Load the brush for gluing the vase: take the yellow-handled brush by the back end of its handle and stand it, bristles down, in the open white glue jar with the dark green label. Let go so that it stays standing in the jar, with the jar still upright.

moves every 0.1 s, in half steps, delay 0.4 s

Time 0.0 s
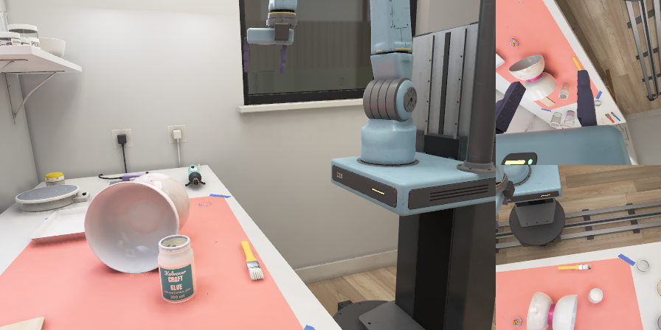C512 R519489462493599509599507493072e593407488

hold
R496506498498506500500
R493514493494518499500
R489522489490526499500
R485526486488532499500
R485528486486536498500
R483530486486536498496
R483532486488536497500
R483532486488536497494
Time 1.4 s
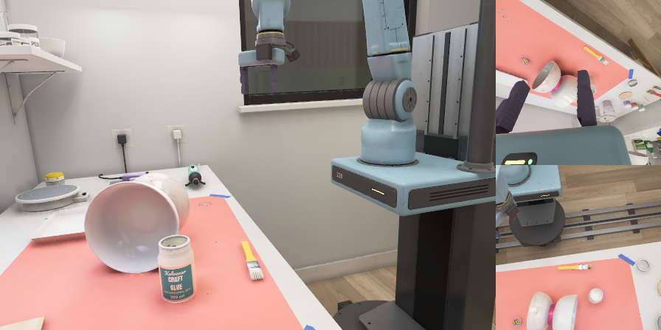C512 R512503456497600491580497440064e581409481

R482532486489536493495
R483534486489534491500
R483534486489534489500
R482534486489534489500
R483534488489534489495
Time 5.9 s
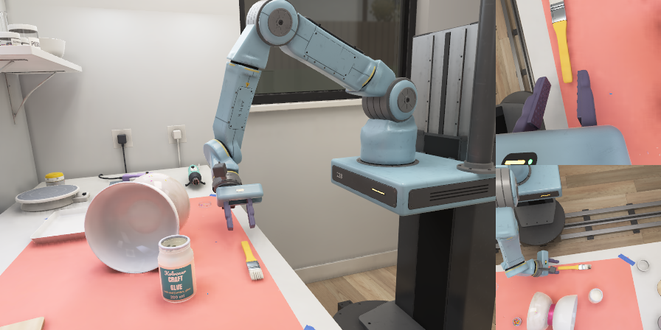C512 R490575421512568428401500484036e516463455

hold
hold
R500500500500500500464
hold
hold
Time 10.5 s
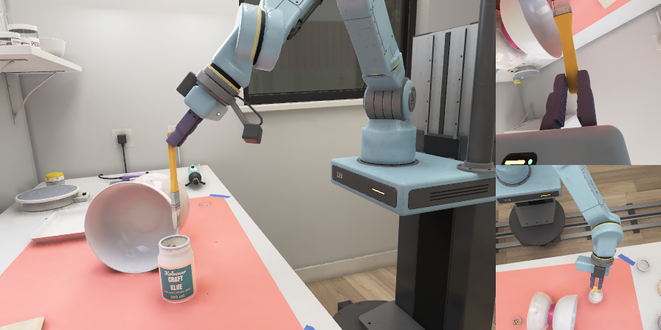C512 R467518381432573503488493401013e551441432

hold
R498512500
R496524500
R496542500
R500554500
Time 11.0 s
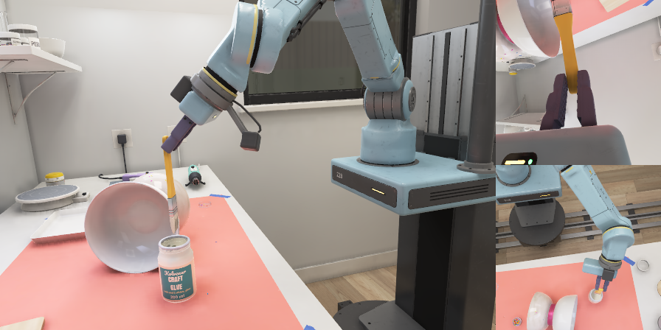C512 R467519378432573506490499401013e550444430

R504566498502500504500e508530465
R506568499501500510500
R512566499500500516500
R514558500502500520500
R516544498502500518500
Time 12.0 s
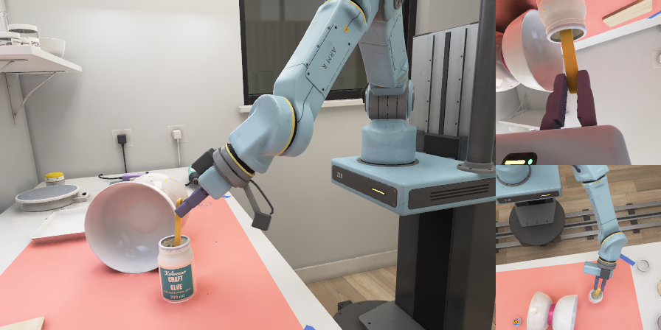C512 R470546378421561508489499401013e558459412

R500500500500500500526
hold
hold
hold
hold
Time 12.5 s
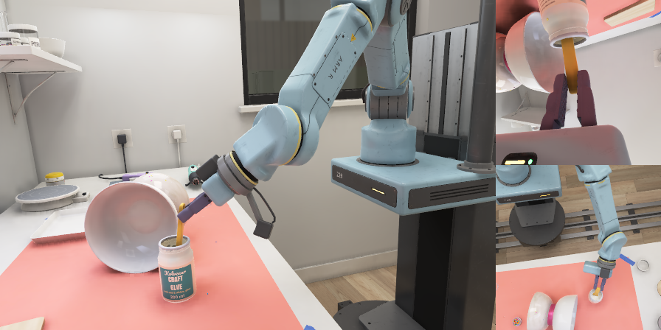C512 R470546378420560508489499401013e559460411

hold
R500498498500500500532
R509492491
R520484484
R537466480
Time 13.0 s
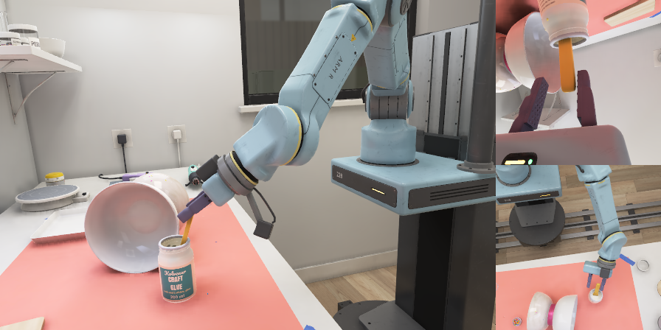C512 R470546378420560508489499401039e559460411

R549450479
R554432484
R554424488e541446525
R543428493e535450526
R531444495e522464523
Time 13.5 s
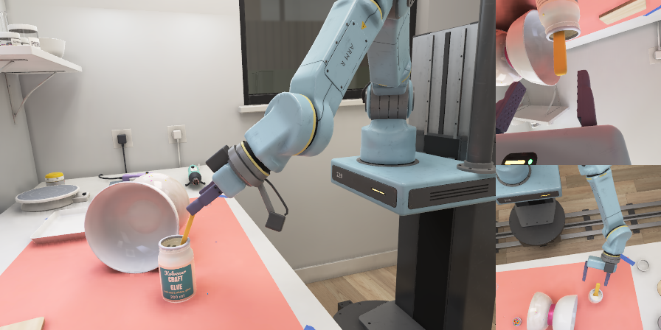C512 R478539374420560508489499401071e564454412

R512472499e511480513
Re504494504
R500500500
hold
hold
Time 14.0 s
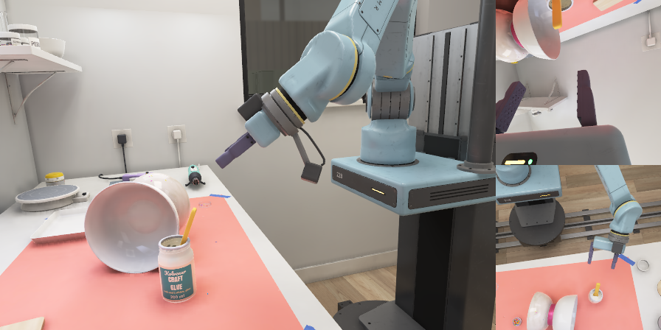C512 R488523372420560508489499401071e571443418

hold
hold
hold
hold
hold
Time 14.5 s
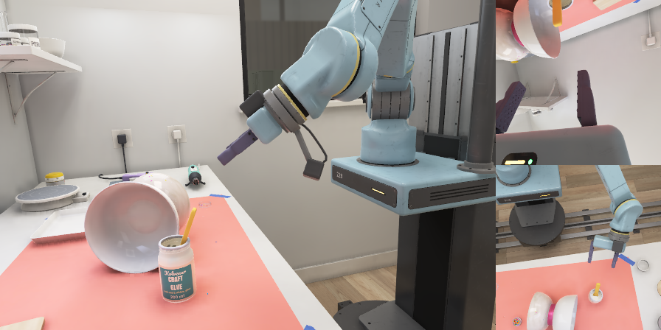C512 R488523372420560508489499401071e571443418

hold
hold
hold
hold
hold
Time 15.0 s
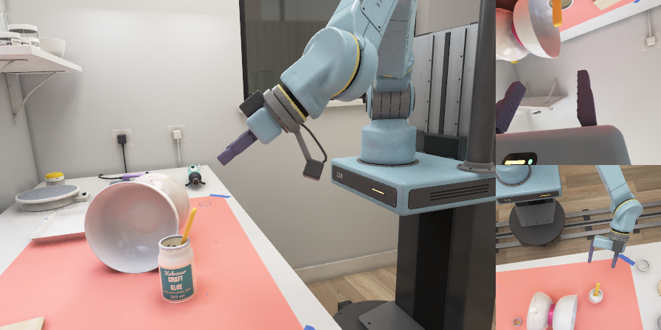C512 R488523372420560508489499401071e571443418

hold
hold
hold
hold
hold
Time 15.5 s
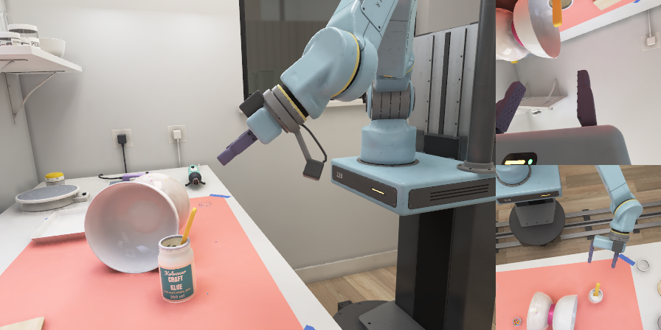C512 R488523372420560508489499401071e571443418

done
